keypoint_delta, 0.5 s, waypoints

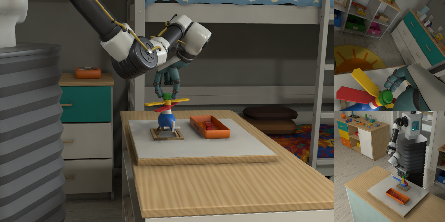R 6 251 1515, 0 100 1, -79 0 61, 35, tips 15 22 124, 24 72 125, 6 72 125, -10 40 66, -21 39 60. Base. Camera 419, 0 20 98, 100 -2 0

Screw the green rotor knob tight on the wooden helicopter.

R500499500477500516521501483t503525494i499485497m499485496r500500498l501501497 B500500500
